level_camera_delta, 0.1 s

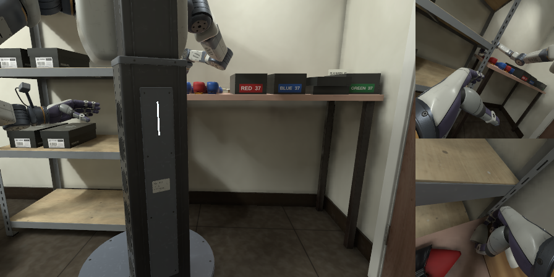R -198 13 1517, -9 99 -12, -62 4 78, 33, tips 15 13 124, 15 79 125, 6 43 74, -10 40 65, -21 39 59. L -425 90 867, 95 23 19, 10 34 -94, 96, tips 15 12 123, 21 -106 124, 4 -106 125, -13 -107 122, -28 -104 102. Base. Camera 854, 0 21 98, 100 0 0

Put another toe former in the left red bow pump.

R499498499500500500484t502511499i502489499m500500498r500500497l501500497 B500500500
